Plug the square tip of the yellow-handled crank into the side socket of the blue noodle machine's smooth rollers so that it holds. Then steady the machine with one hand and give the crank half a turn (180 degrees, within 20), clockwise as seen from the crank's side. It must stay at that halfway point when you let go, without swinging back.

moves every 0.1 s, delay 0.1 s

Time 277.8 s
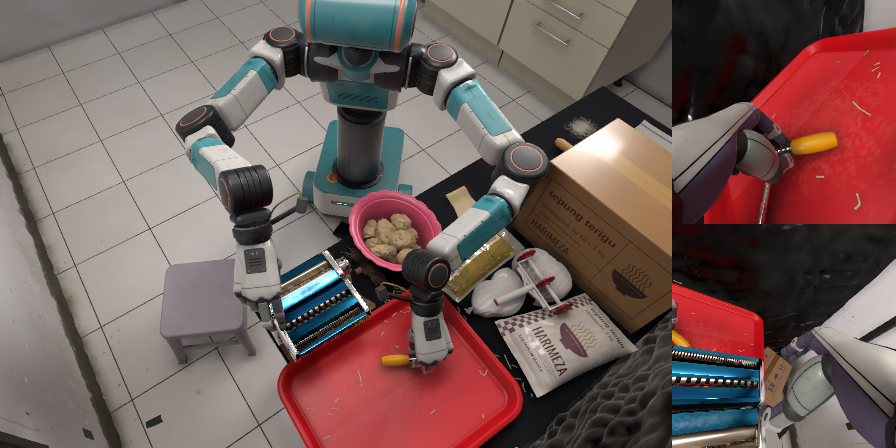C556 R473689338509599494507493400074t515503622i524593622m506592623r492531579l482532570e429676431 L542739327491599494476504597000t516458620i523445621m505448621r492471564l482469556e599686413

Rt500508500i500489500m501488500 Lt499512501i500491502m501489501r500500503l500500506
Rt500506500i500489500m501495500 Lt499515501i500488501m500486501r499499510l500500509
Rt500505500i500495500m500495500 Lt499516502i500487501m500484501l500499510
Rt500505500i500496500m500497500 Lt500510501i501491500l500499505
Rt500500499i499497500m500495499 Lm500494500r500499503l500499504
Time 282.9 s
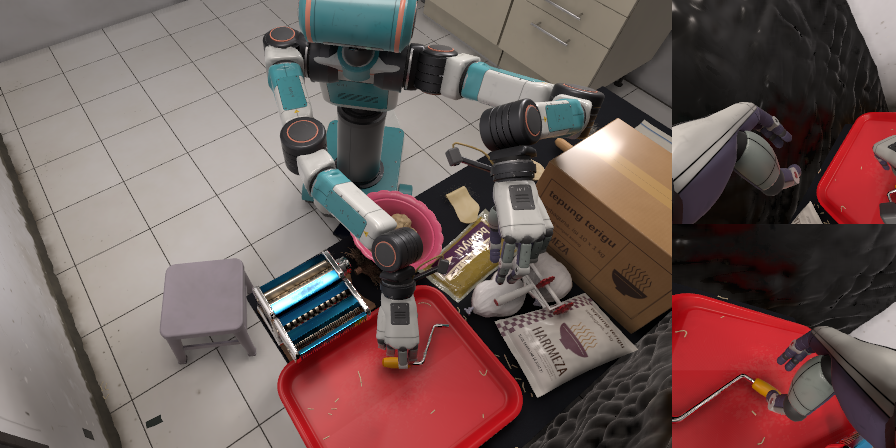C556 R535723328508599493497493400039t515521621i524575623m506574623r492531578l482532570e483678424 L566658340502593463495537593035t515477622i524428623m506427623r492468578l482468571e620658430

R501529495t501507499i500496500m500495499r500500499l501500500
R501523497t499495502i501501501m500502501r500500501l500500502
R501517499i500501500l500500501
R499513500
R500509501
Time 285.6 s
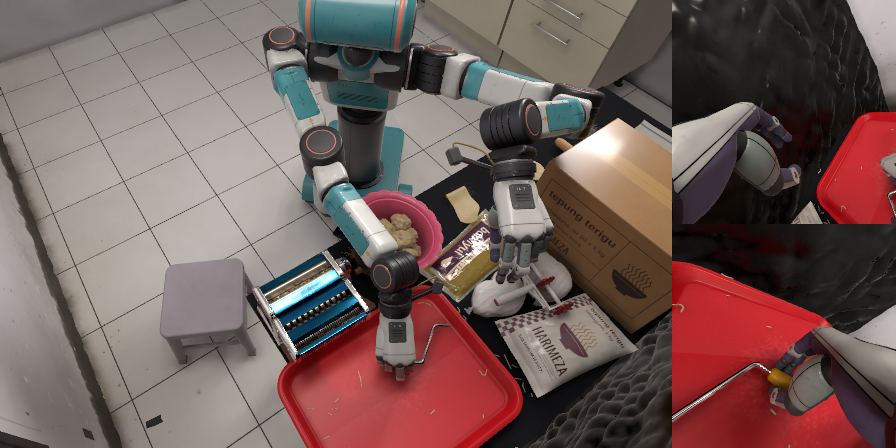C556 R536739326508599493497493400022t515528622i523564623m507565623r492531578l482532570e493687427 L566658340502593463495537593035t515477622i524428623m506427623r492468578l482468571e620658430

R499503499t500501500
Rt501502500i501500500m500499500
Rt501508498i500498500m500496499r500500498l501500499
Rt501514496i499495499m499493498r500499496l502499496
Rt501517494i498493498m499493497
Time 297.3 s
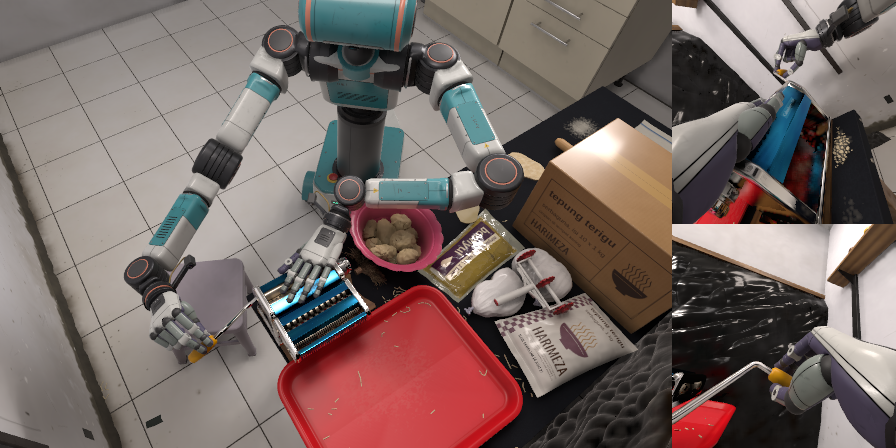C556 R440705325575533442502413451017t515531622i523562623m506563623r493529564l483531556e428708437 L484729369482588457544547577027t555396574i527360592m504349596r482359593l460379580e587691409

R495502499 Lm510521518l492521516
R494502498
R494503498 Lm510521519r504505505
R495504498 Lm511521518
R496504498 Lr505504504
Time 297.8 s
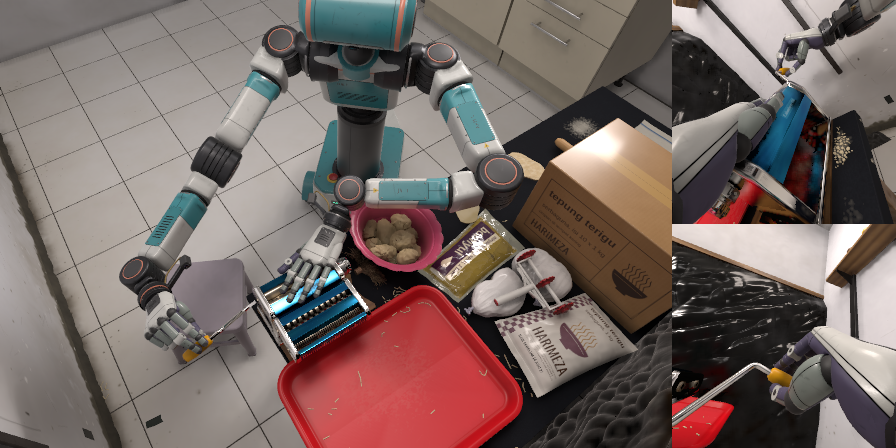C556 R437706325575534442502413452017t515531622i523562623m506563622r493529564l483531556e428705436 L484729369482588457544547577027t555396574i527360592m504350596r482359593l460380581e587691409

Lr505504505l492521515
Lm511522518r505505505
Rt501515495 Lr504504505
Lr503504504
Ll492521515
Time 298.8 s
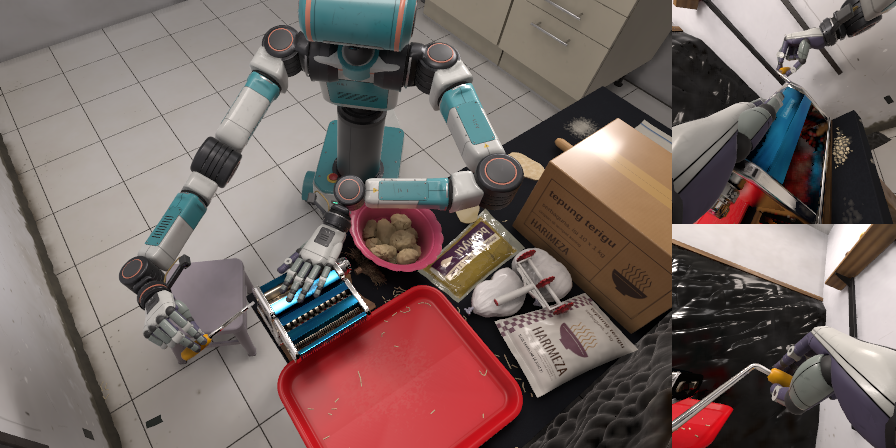C556 R437705326575532442501412453017t514531622i523561623m506563622r493529564l483531556e428705436 L484729369481588457544547577026t555396574i527360592m504350597r484359593l459380581e587691409

R502501500 Lm511522519r501503504
R503502500 Ll492519514
R502502499 L503530501r501503503
R501503498 Lr501506506
R502503497 Lr501505506l493519514
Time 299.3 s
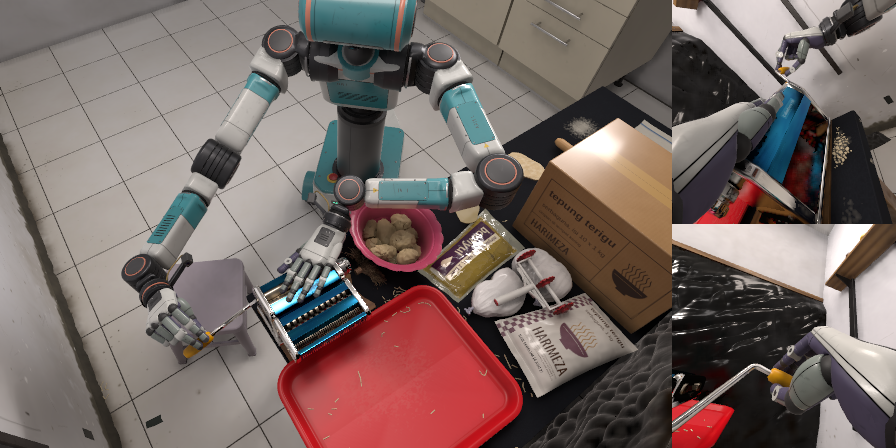C556 R438705327575532442501412453017t514531622i523561623m506563622r493529564l483531556e427709438 L484729369481588457544547576027t555396574i527360592m504350596r483359593l459380581e587691409

Lm511523519r501503504
Ll494519514
Lr501505505l494519515
Lr501505506l494517514
R500503498 Lr501505505
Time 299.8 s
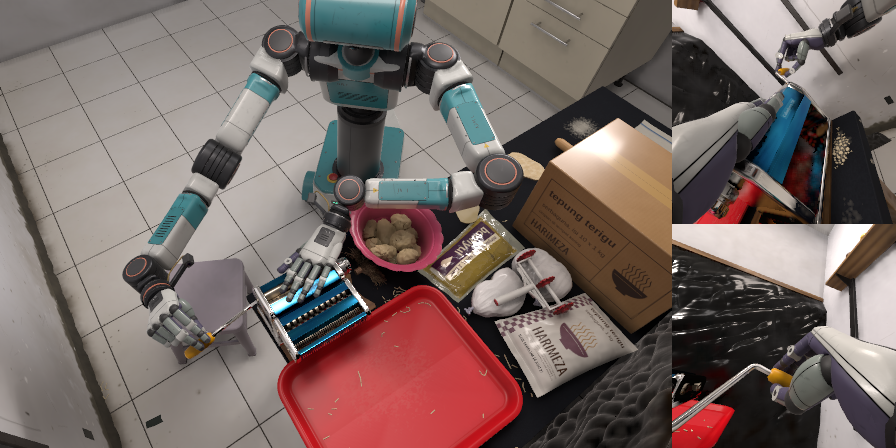C556 R438705326575532442501412453017t514531622i523561623m506563622r493529564l483531556e427709438 L484729369481588456544547576026t555396574i527360592m504350597r483359593l459380581e587691409

Lr500502502l495517514
Lr500502502
R501502498
Lm512523519r500502501l495517514
R501502498 Lr500502502l496517514
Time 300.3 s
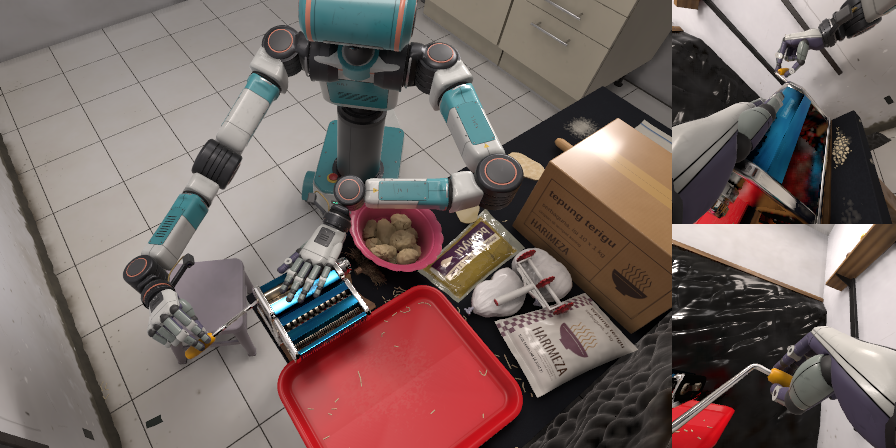C556 R439705326575532442501412453017t514531622i523561623m506563623r493529564l483531556e427709438 L484729369481588457544547577027t555396574i527360592m504350596r483358593l459380581e587691409

R502503498 Lm511524520r500503503
Lm511524520r500503503
R501504497 Lr500504504
R501503497
R502503498
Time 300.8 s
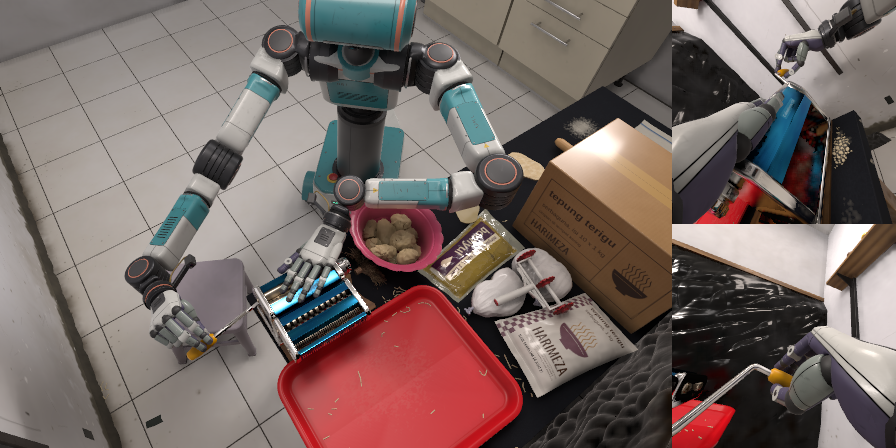C556 R440705326575532442501412453017t513531622i523561623m506563623r493529564l483531556e428709438 L484729369481588457544547577027t555396574i527360592m505350596r483359593l460380581e587691409

Ll496517514
R499503498t504514496 Lm511525520
hold
Lr499503504
Ll496517514
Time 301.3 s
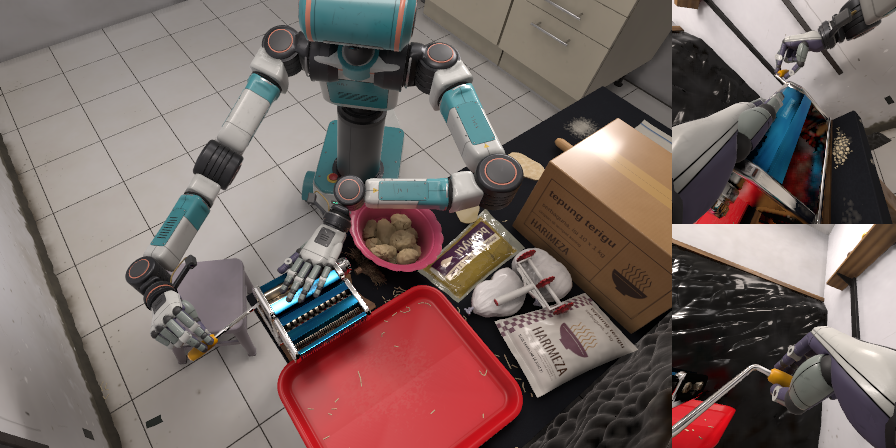C556 R440706326575532442501412453017t514530622i523561623m506563622r493529564l483531556e428710438 L484729369481588457543547577026t555396574i527360592m505350597r483359593l460380581e587691409

Lm510525520
R499503498
R497503498 Lr499502503l497517514
R495502498
R494502498
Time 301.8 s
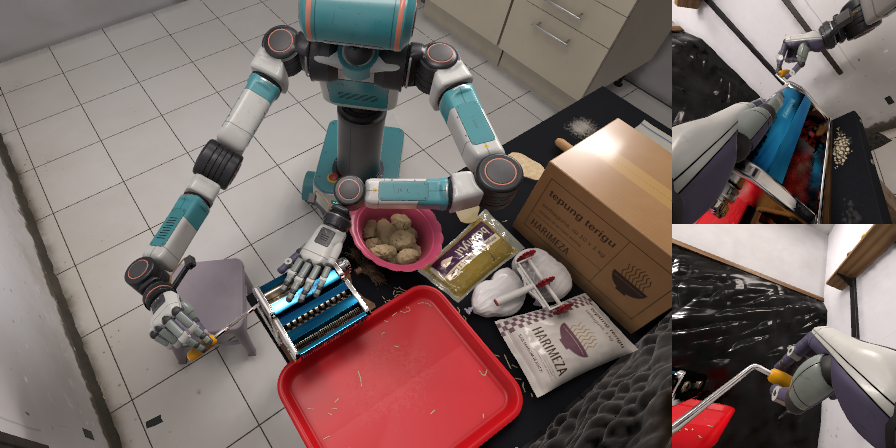C556 R439706326575532442501412453017t514530622i523561623m506562622r493529564l483531556e428708437 L484729369481588457543547577026t555396574i527360592m505350597r482359593l461380581e587691409

R495502499 Lr500504504
R497502499 Lr500504505l496516514
R499502499 Lr500504504
R501501499 Lm509525520r500501501
R502500500
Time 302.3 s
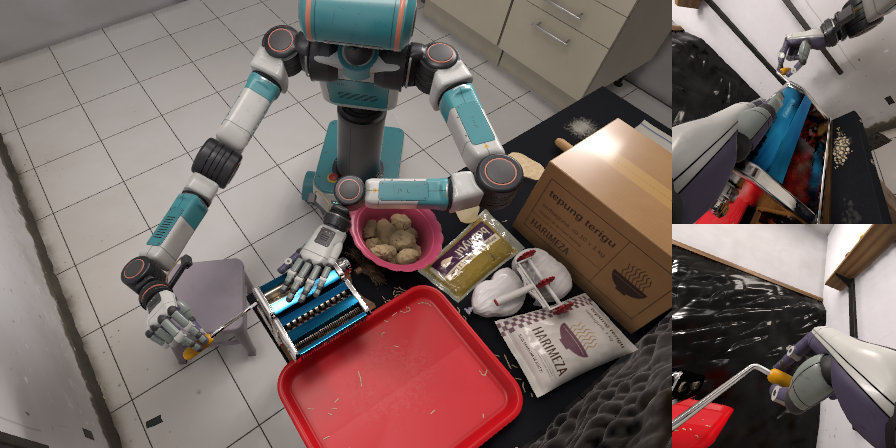C556 R438705326575532442501412453017t514530622i523561623m506562622r493529564l483531556e428707437 L484729369481588457543547577026t555396574i527360592m505350597r482359593l461380581e587691409

R503499499 Lr500501501l497516514
R504499498 Lr500501501
R504499498 Lm509526521r501501501l497516514
R502501499 Lr501501500
R501502499
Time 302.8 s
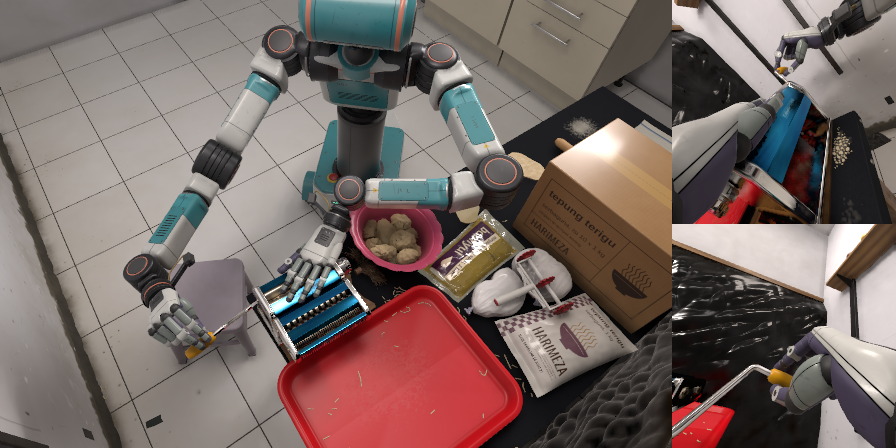C556 R439704326575532442501412453017t513530622i523561622m506563622r493529564l483531556e427710438 L484729369481588457543547577027t555396574i527360592m505350596r482358593l461379581e587691409

hold
Lm508526521r500503502
Ll496516513
R500502498501500500500 Lr500503503
R500502497502501500500t504516495 Lm508527521
R498503498502501499500 Lr500501502l496516514
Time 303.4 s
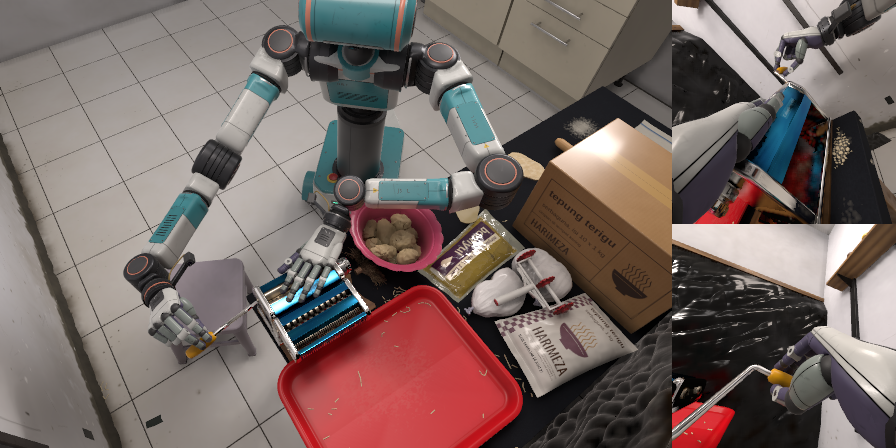C556 R439704326575532442501412453017t513530622i523561622m506563622r493529564l483531556e427710439 L484729369481588457543547577027t555396574i527360592m505350596r482359592l461380581e587691409

R497504499502501498500 Lr500502503l496517514
R497503499502501498500 Lm508527522
R499503499501501498500 Lr501503504l496517514
Lm507527522r501502503l496517514
hold
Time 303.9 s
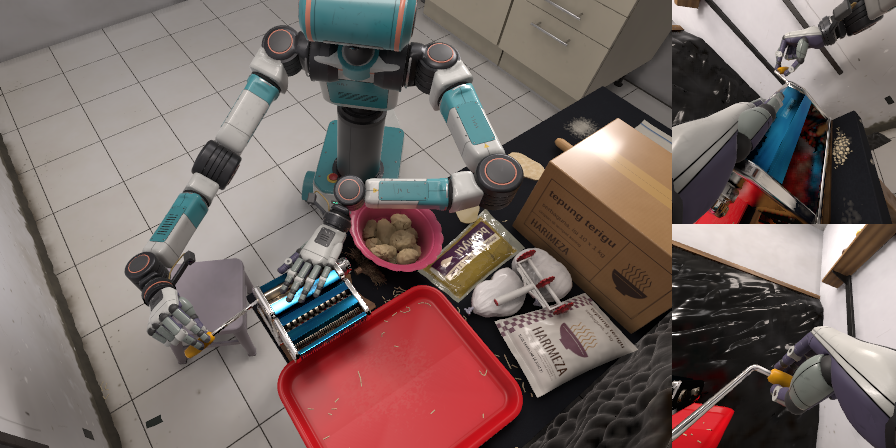C556 R439704326574531441498413451017t513530622i523561622m506563622r493529564l483531556e426712440 L484729369481588457543547577027t555396574i527360592m505350596r482359593l461380581e587691409

R500503498 Lr501503504
R500503498 Lr501502503
R500502498501500500500
Lm507528522r501502502
hold
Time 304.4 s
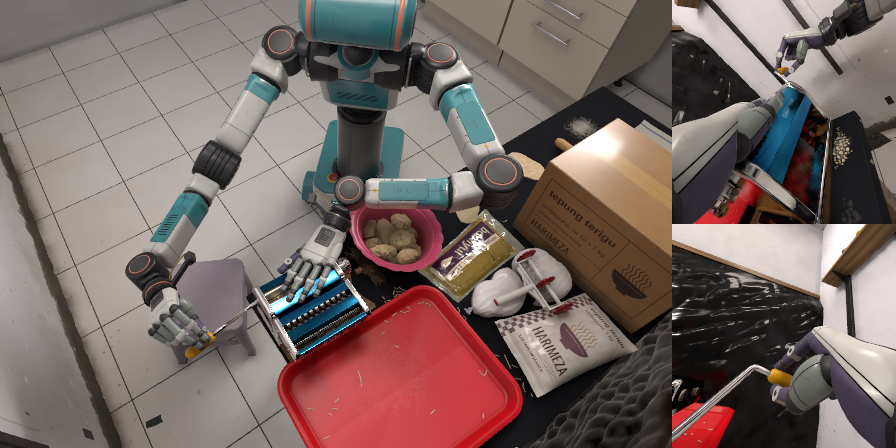C556 R439704326575532441498413451017t513530622i523561622m506563622r493529564l483531556e426712440 L484729369481588457543547577027t555396574i527360592m505350596r482359593l461380581e587691409

Rt505516495 Ll496516514
R501503499
hold
R501504498 Ll496515513
Lr501502503
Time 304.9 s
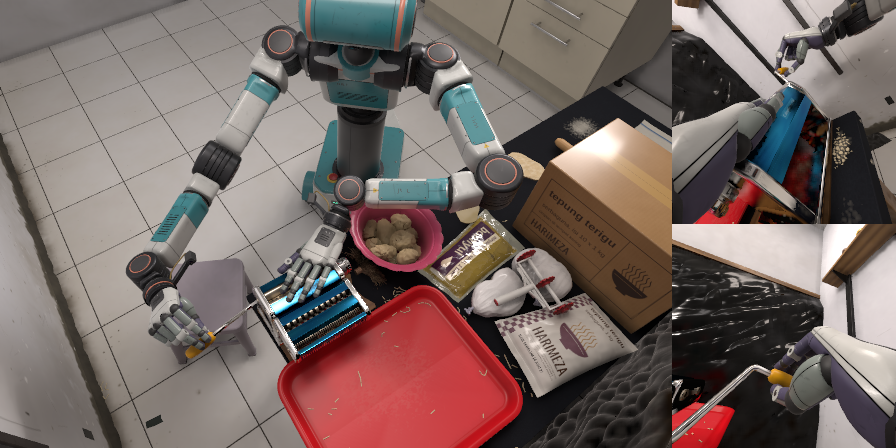C556 R439704326574532441498413450017t513530622i523561622m506563623r493529564l483531556e426713441 L484729369481588457543547577026t555396574i527360592m505350596r482359593l461380581e587691409

R502504498 Lm506528523
hold
R502504498 Lr500501502
R501504498 Lr501502503
R501504498 Lm506528522
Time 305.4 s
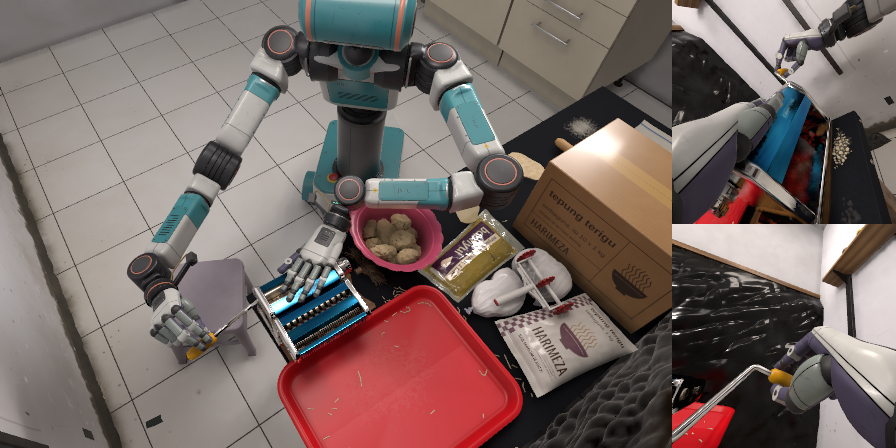C556 R439705326574532441498413451017t513531622i523561623m506564623r493529564l483531556e426713440 L484729369481588457543547577027t555396574i527360592m505350596r482358593l461380581e587691409

Rt506515495m499491497 Lr501504504
Lr501504504
Lm506528522r501503503
R501501500499501501500e496502504 Lr501501501
R503498501498502503500e493506508
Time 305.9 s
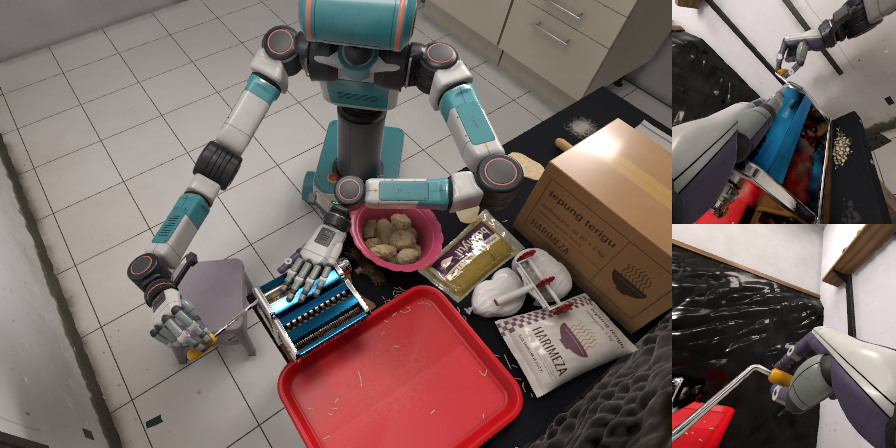C556 R440705326574532440498413451017t513531622i523561623m505564623r493529564l483531556e426713441 L484729369481588457543547577026t555396574i527360592m505350597r482359593l461380581e587691409

R503495503497502506500
R504495505496502507500
R504494506496503507500
R505494506496503507500
R506495506496503507500
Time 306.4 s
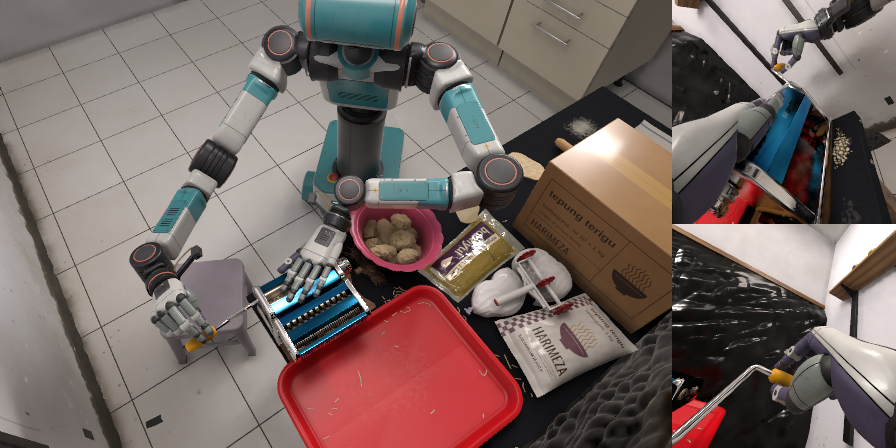C556 R440700329567535434506410458017t513531622i523561623m505564623r493529564l483531556e422716445 L484729369481588457543547577026t555396574i527360592m505350597r483359593l461380581e587691409

R505497506497502506500 Lr500501502
R505500504498501504500 Lm506527522
R504504502t507514496m500490496
R504505501 Lr500500501
R501502500 Lm506527522r501501501
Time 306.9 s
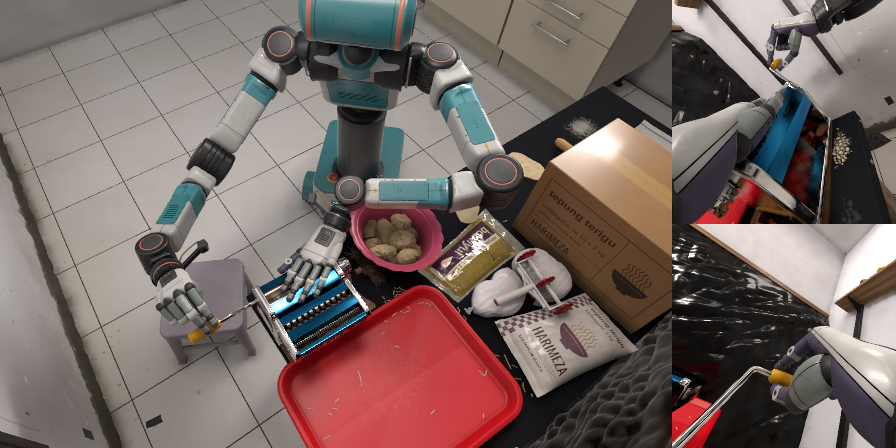C556 R442698331562537431512408462017t514531622i523561622m506564623r493529564l483531556e419720449 L484729369481588457543547577027t555396574i527360592m505350596r482358593l461380581e587691409

R502502500 Lr501500500
Lr501501501l495515513
hold
R501503498
Lr500502502
Lm506527521
hold
R500503498
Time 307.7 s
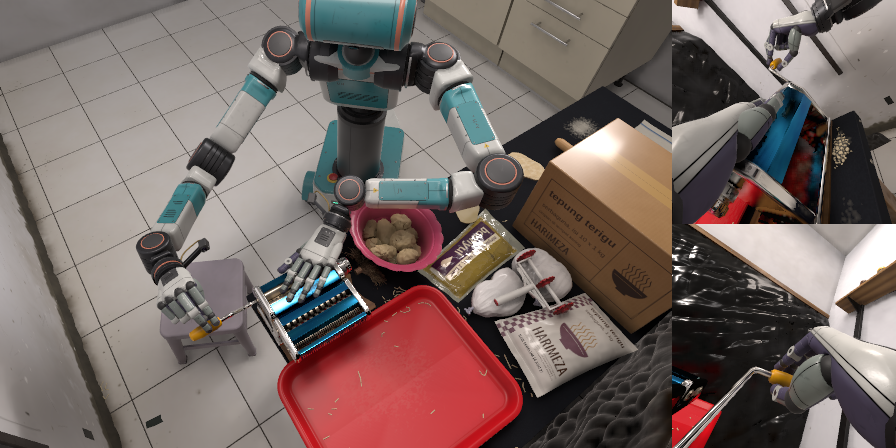C556 R443698332562537431512408462017t513531622i523560622m506564623r493529564l483531556e419720450 L484729369481588457544547577027t555396574i527360592m504350596r482358592l460379581e587691409

R498503497 Lr501502502l496516514
R496504495502500498500 Lm506527522
R493505493504500496500 Lr501502503
R490507490506500494500 Lr501501502
R489509488507499492500t506516494i500494498 Lr501502503
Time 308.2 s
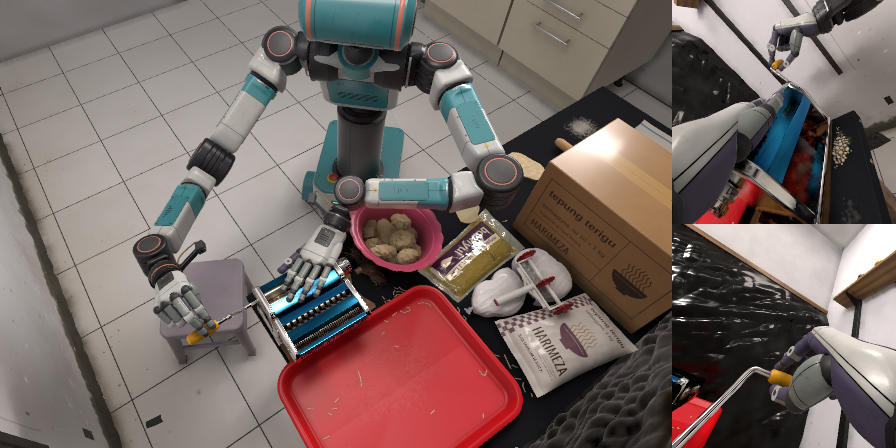C556 R441699330564537432509409459017t514530623i523560622m506563623r493529564l483531556e420719448 L484729369481588457544547577027t555396574i527360592m504350596r482358592l460379581e587691409

R491509489508499492500
R494509491508499492500 Lm506528523r501502502
R496508493506500493500
R498507494505500496500
R498504496503500498500
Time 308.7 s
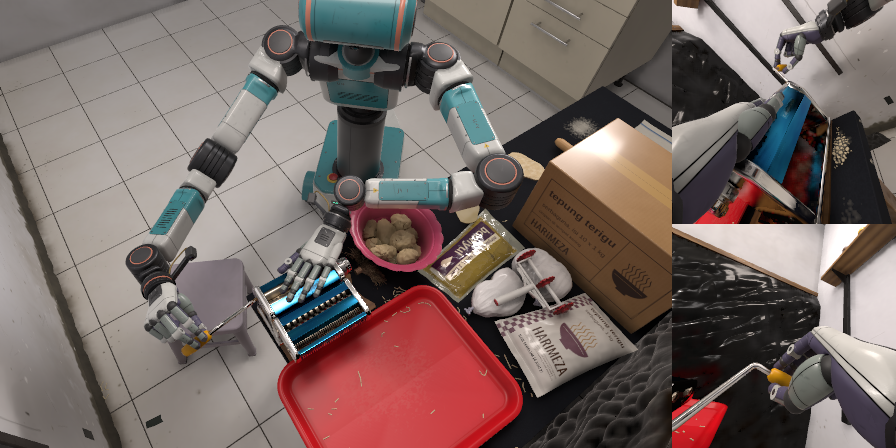C556 R437703326570536438497415448017t517530622i524561622m506562623r493529564l483531556e422714444 L484729369481588457544547577027t555396574i527360592m504350596r482358592l460379581e587691409

Rt502516495m500493497 Ll496517514
hold
R500503498
Lr501502503
R499503498
R497503497
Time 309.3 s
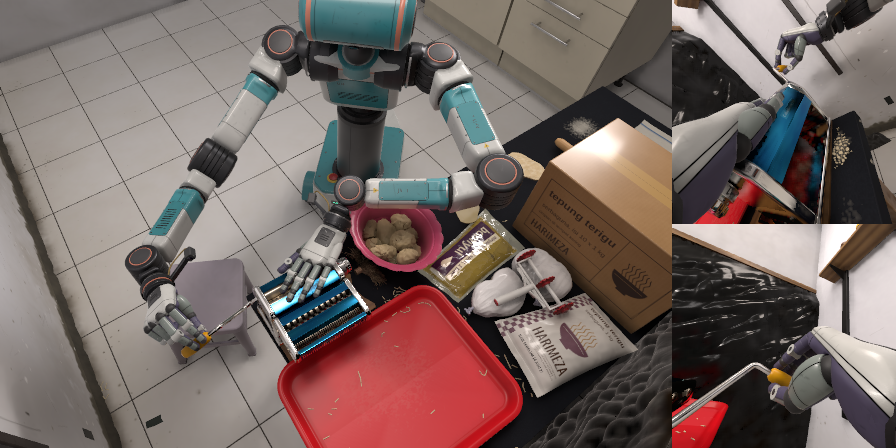C556 R437703326570536439497416447017t517530622i524561622m506562622r493529564l483531556e423714443 L484729369481588457544547577027t555396574i527360592m504350596r482359593l460380581e587691409

R496502496499500502500t501516494 Lm506528522r501501501
R498502497498499504500
R500503498497499505500
R501503499497498505500 Lm506529522r501502502
R502504500498498505500 Ll497516514
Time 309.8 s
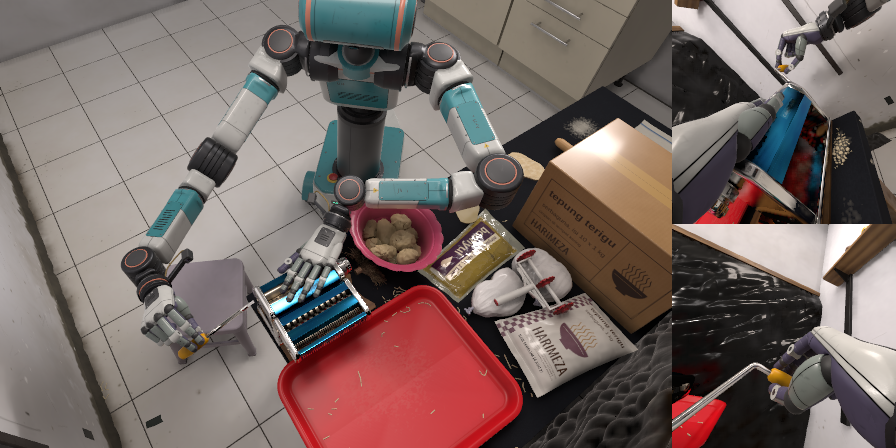C556 R436703325569537438501414450017t516530622i524561622m506562622r493529564l483531556e424711441 L484729369481588457544547577026t555396574i527360592m504350597r483358593l460380581e587691409

R503504501498499504500
R503504501t500516495 Lr500502502
R502504501
R502503500500500500500 Lm506528522
R502502499
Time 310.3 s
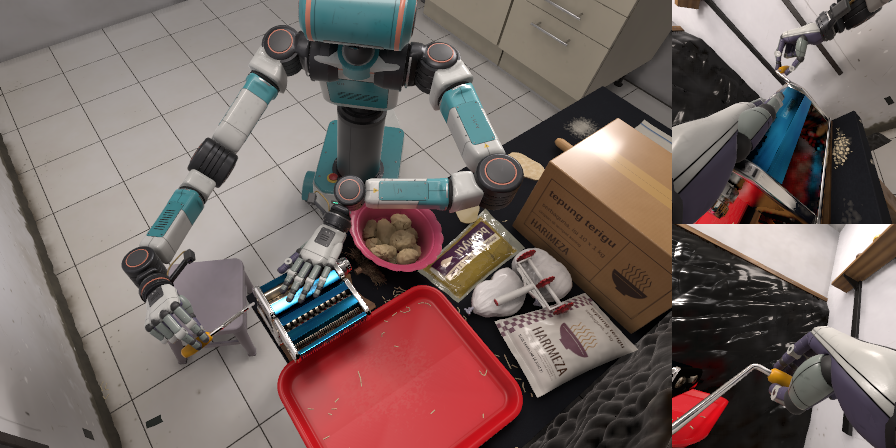C556 R438704326568539438507412453017t515530622i524561622m506562622r493529564l483531556e423712442 L484729369481588457543547577026t555396574i527360592m504350597r482359593l461380581e587691409

R503500499 Ll497516513
R502500499
R502501498 Lm506527522
R502501498 Lr501502503
hold
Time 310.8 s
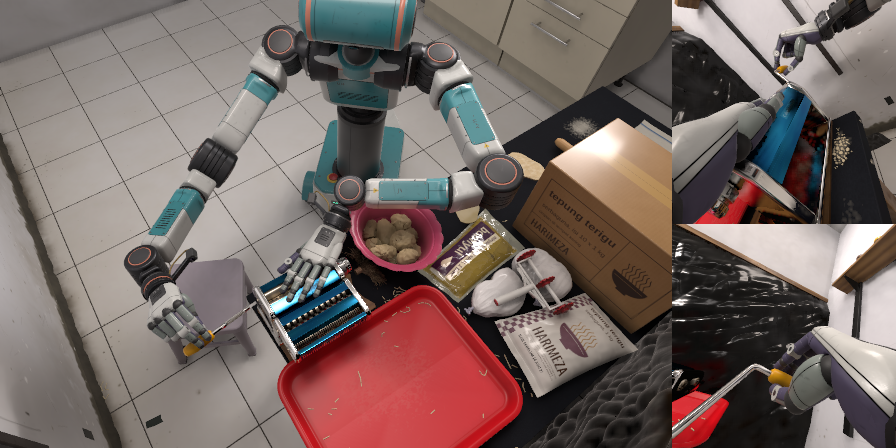C556 R439703327568539438507412453017t515530622i524560622m506562622r493529564l483531556e423713443 L484729369481588457544547577026t555396574i527360592m504350596r482359593l461380581e587691409

Lr501503504l497515514
Lr501502503
hold
Lr501502502l497514513
R500502498
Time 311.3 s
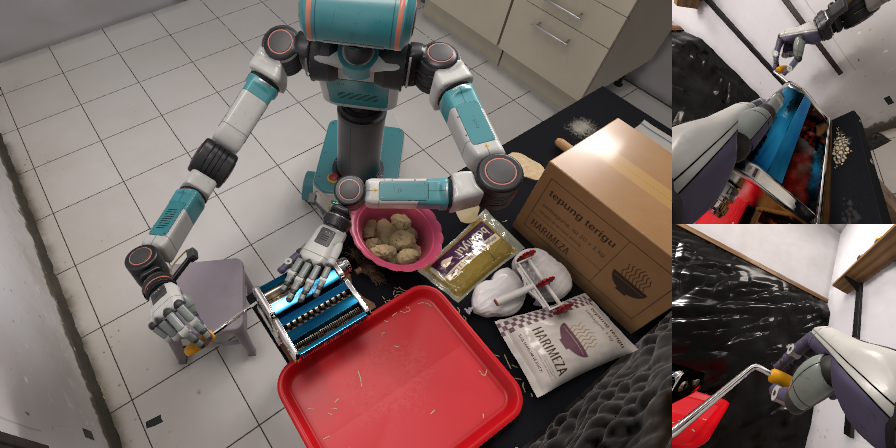C556 R439703327568539438507412453017t515530622i524560622m506562622r493529564l483531556e423713443 L484729369481588457544547577027t555396574i527360592m504350596r482358593l461379581e587691409

Lr501501502
R500504497
R500505496
Lr500501501
Ll497514512
Lm507528523
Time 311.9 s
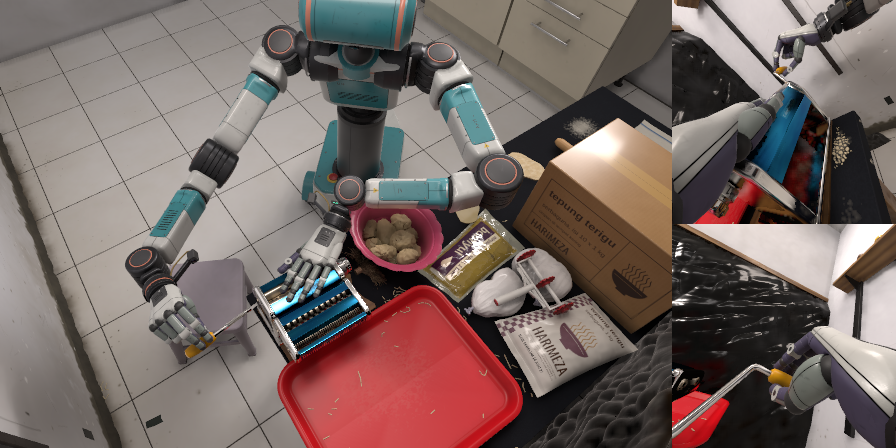C556 R439703326568539438507412453017t515530622i524560622m506562622r493529564l483531556e424713442 L484729369481588457543547577027t555396574i527360592m504350596r482358592l461379581e587691409

Lr501502502
Ll497515513
R499501499
R498499500 Lr500503502l497516514
R499499500
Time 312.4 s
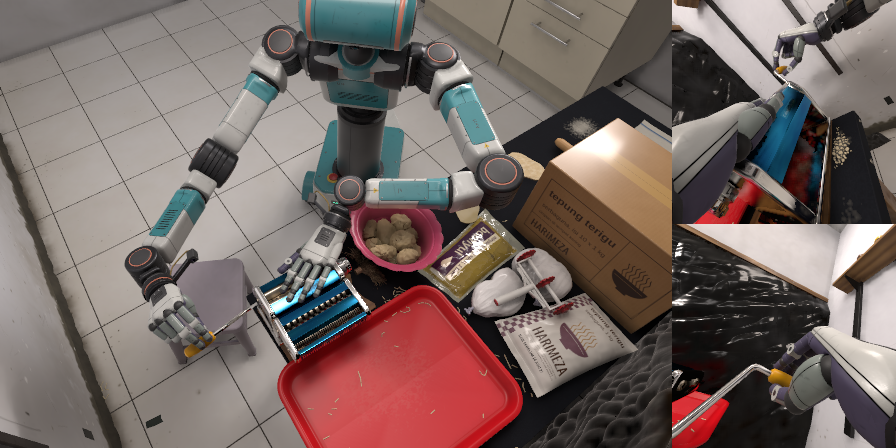C556 R439703326568539438507412453017t515530622i524560622m506562622r493529564l483531556e424713442 L484729369481588457543547577027t555396574i527360592m504350596r483358592l461380581e587691409

R501500500 Lr500503503
R502501499 Lm506528522r501504504
R501501499 Lr501503504
R502500498
hold
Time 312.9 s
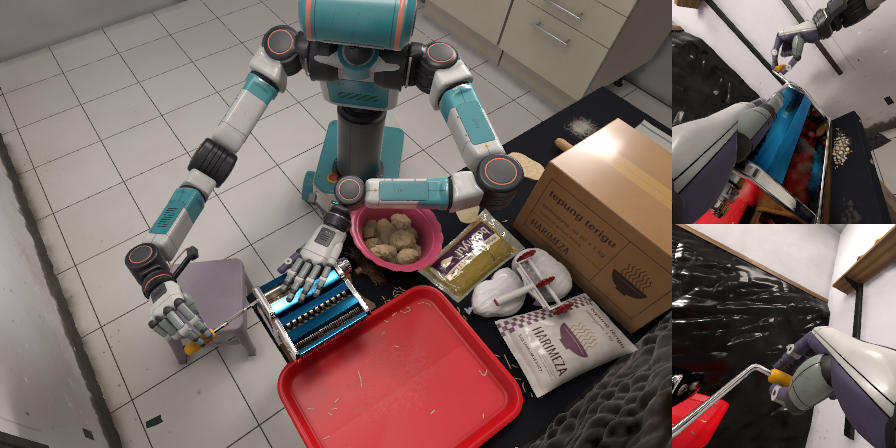C556 R440702327568539438507412453017t515530622i524560622m506562622r493529564l483531556e423714443 L484729369481588457543547577026t555396574i527360592m504350597r482359593l461380581e587691409

R501501498
Lr501504504
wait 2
Lr500503503
Lr500502503
R500503499
Ll497515513
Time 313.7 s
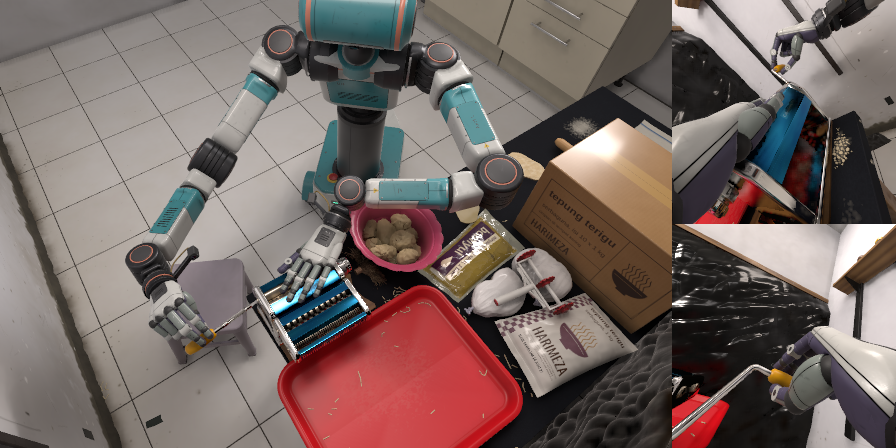C556 R440701327568539438507412453017t515530622i524560622m506562622r493529564l483531556e423714443 L484729369481588457543547577026t555396574i527360592m504350597r482359593l461380581e587691409

R500504499 Lr501503504
Lm507528522r501502503
R500504498 Ll497514513
hold
R501504497 Lr501501501
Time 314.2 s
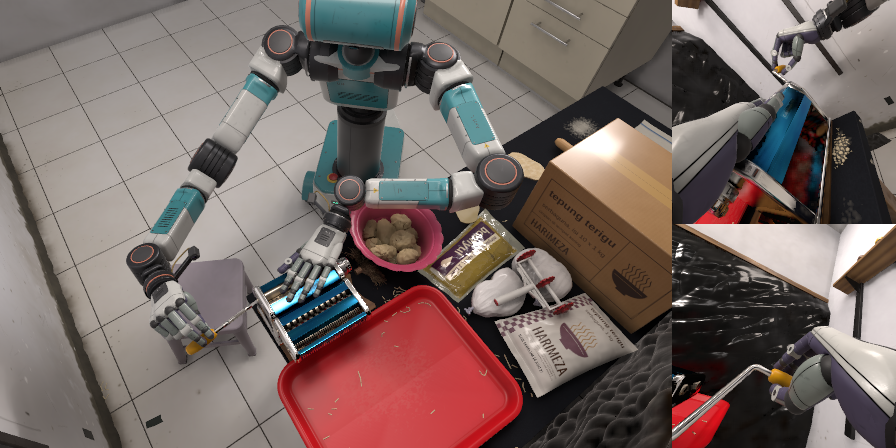C556 R440702327568539438507412453017t514530622i524560622m506563623r493529564l483531556e423714443 L484729369481588457543547577026t555396574i527360592m504350597r482359593l461380581e587691409

hold
R501503497 Ll497514512
Lr500502503l497513512
R501503498 Ll497514512
Lm506529523
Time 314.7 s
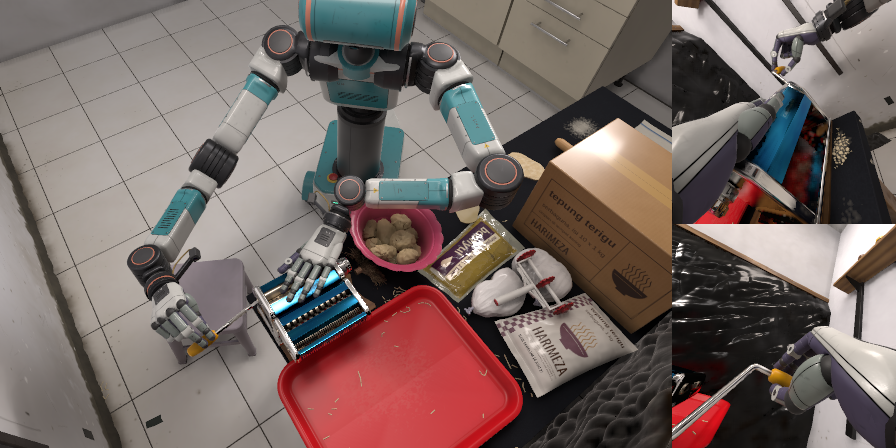C556 R441702327568539438507412453017t514530622i524560622m506563623r493529564l483531556e423714443 L484729369481588457543547577026t555396574i527360592m505350596r483358593l461380581e587691409

Lr500502502
Lr500501501l496514513
hold
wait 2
R501502499 Lr501501501l497513512
Re496500502
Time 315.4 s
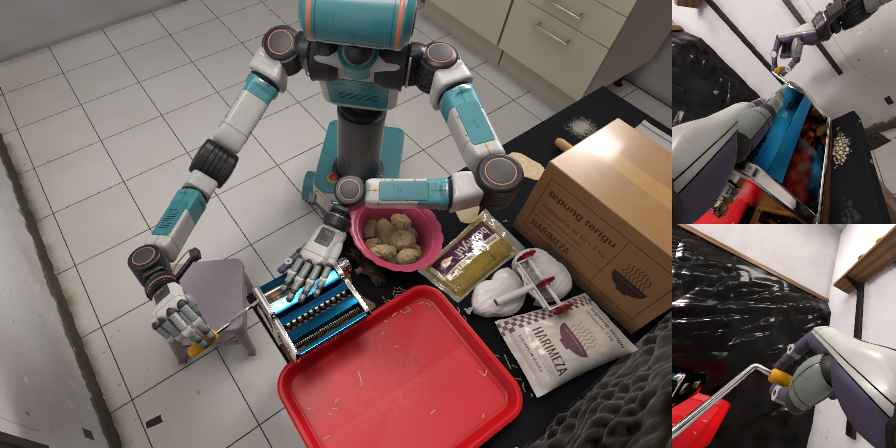C556 R441702327568539438507412453017t514530622i524560622m506563623r493529564l483531556e423714443 L484729369481588457543547577027t555396574i527360592m504350596r482358593l461379581e587691409

Lr501502502
R501503499
Lr500502501l496514512
R500503499 Lr500502502
Ll496514513
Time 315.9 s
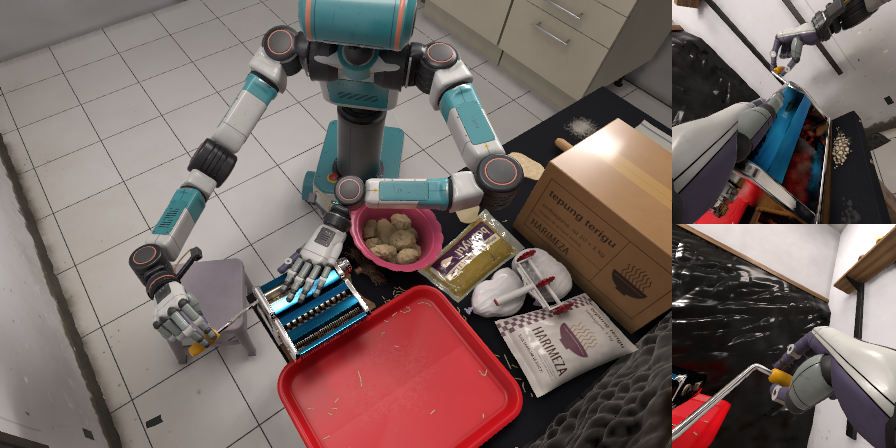C556 R441702327568539438507412453017t514531622i524561622m506563623r493529564l483531556e422714444 L484729369481588457543547577027t555396574i527360592m504350596r482358592l461379581e587691409

Lr501503503
hold
Lr501502502l496514512
Lr500501501l496515513
R501502499500500501500 Lr500500501
R501502500
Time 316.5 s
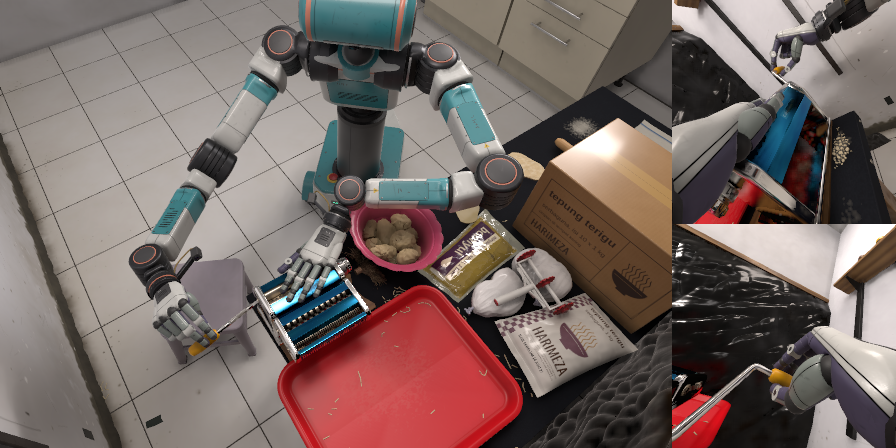C556 R441702327568539438507412453017t514531622i524561622m506563623r493529564l483531556e422714444 L484729369481588457543547577027t555396574i527360592m504350596r482359592l461379581e587691409

R501502500500501501500 Lr500501502
R501502500499501501500 Lr500503503
R501501501499501501500
R501502501500501501500 Lr501503503
R501502501500500502500 Lr501503504
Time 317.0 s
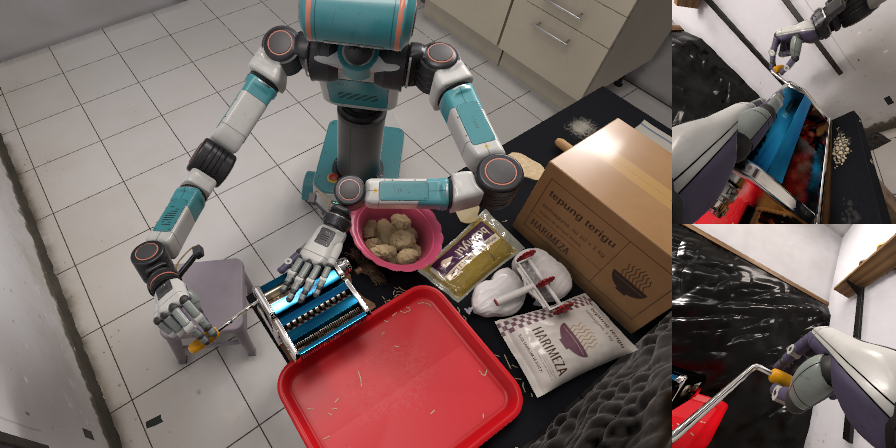C556 R441701328566539436508411454017t514531622i524561622m506563623r493529564l483531556e421716445 L484729369481588457543547577027t555396574i527360592m504350596r482359592l461380581e587691409

R502501500499500502500 Lr501504504
R502501500499501502500
R501502501 Lr501503503
R501502501500501501500 Lr501502503
R501502500500501502500 Lr500501502
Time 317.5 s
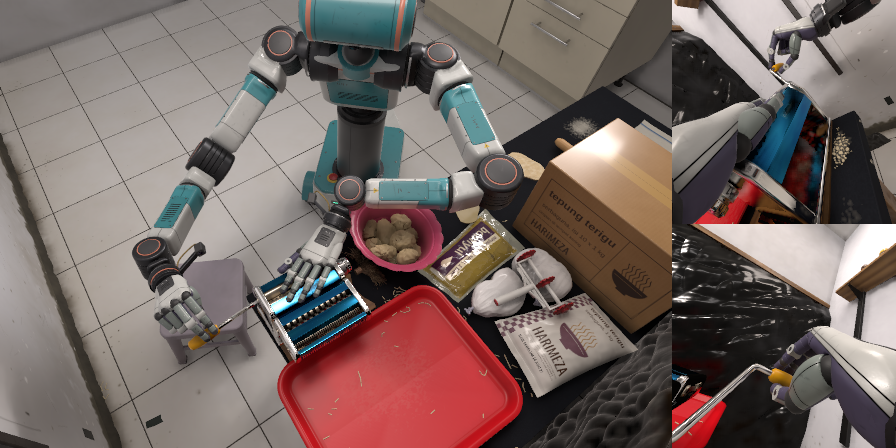C556 R442700329564540434510411456017t514531622i524561622m506563623r493529564l483531556e420717447 L484729369481588457543547577027t555396574i527360592m504350596r483359592l461380581e587691409

Lr500502503l496515513
R501503499500500500500 Lr501503504
R501503499
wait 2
R501503499t503515494i498493498m500491496
R501503500500500501500
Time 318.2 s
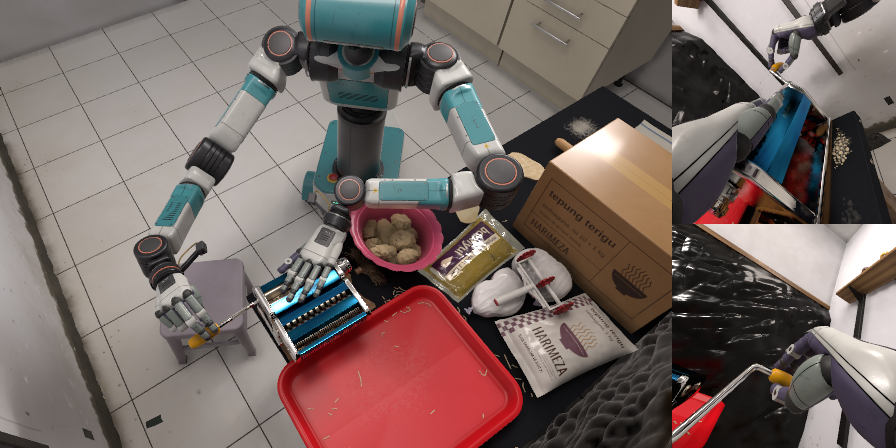C556 R442700329563540433511411456017t514531622i524561622m506563623r493529564l483531556e419717447 L484729369481588457543547577027t555396574i527360592m504350596r482359593l461380581e587691409

R501502501
R502502501499501502500
R502501501499501502500
R501501501499501502500
R502501501499501502500
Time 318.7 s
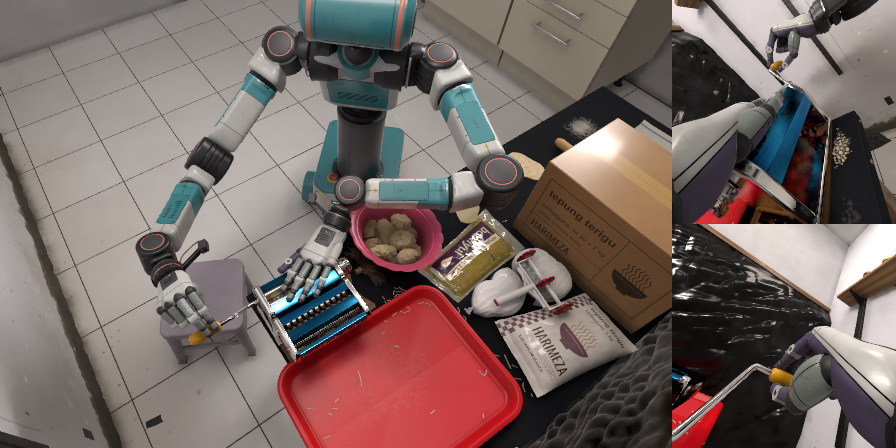C556 R443699330561540432512410458017t514531621i523561622m506564622r493529564l483531556e418718449 L484729369481588457543547577027t555396574i527360592m504350596r482359593l461380581e587691409

R501502501499501502500 Lr500503503
R501502501
R501502501500500501500 Lr500502502
R501503500500500501500 Lr501502502
hold
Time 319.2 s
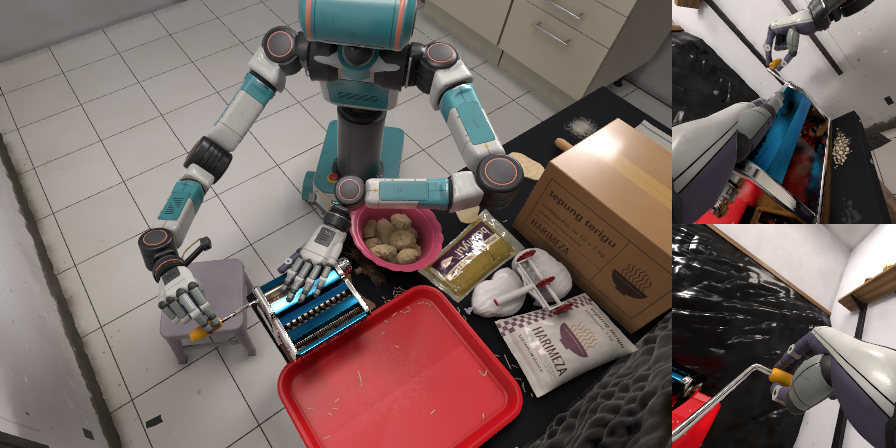C556 R443698331559541430515410460017t514531621i523562622m506564622r493529564l483531556e417719450 L484729369481588457543547577027t555396574i527360592m504350596r482359593l461380581e587691409

R502503499
Ll496516513
R501504499 Lr501503503
hold
R500502498
Lr500502502l496517514
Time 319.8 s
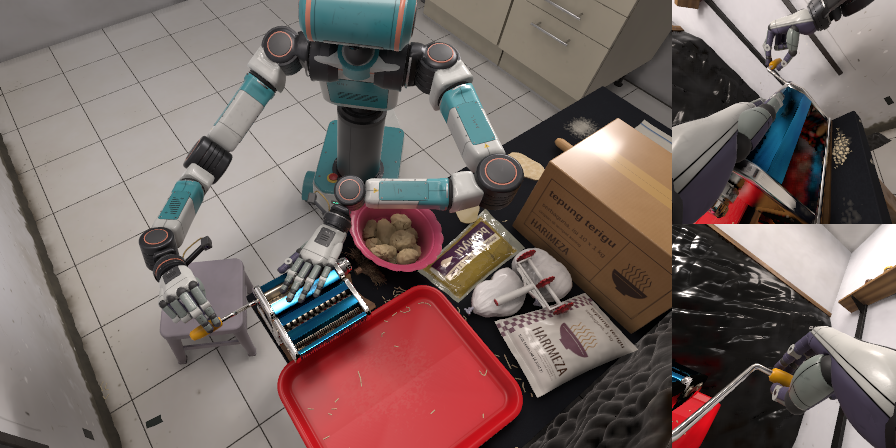C556 R443698331558541430515410460017t514531621i523561622m506564622r493529564l483531556e417719450 L484729369481588457544547577026t555396574i527360592m504350597r483359593l461380581e587691409

R500502499500500500500 Lr500501502
hold
hold
Lr501502503
hold
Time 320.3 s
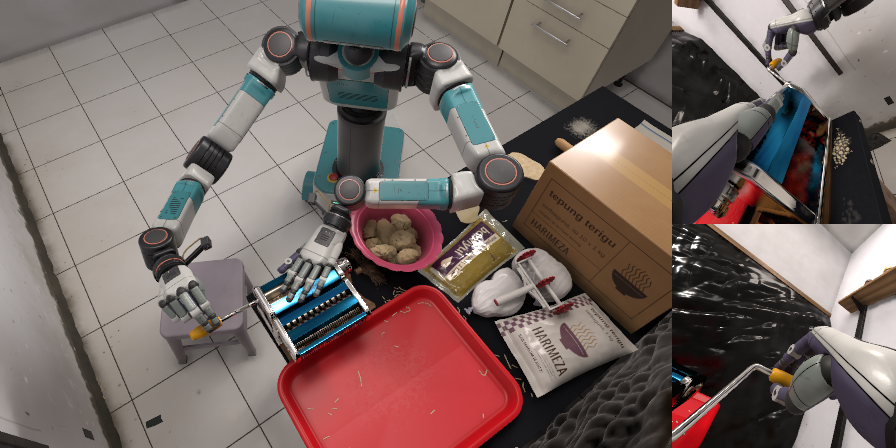C556 R443698332558540430515409460017t514531621i523561622m506563622r493529564l483531556e417719451 L484729369481588457544547577026t555396574i527360592m504350597r482358593l461380581e587691409

Ll496516514
hold
R500502498 Lr501501501l496515513
Rt502510497i499495499m500493497 Ll496515513
Rt501503499i500499500m500498499r500500499
Rt500499500i500501500m500501500r500500499
Rr499500500 Lr500502502
Ri500501500m500501500r499500500
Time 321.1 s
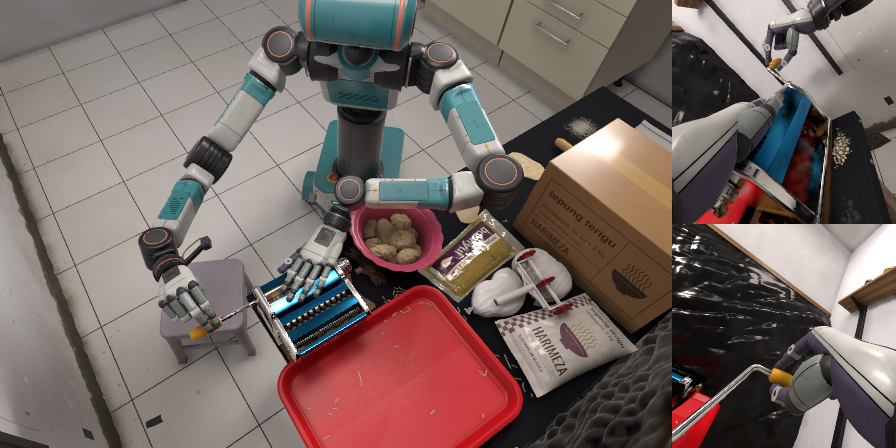C556 R443697332558540430515409460019t514530622i523562623m507564622r493529564l483531556e417719450 L484729369481588457543547577026t555396574i527360592m504350597r483358593l461380581e587691409

Rt500499500i500501500m500501500r500500499
Rt500497500i500504500m500504500r501500500 Lr500502502
Rt501493500i500508500m500507500r500500503l500501504
Rt501489499i500512500m500510500r499501506l500500505
Rt501488500i501514500m500511500l499501509 Lr501503503
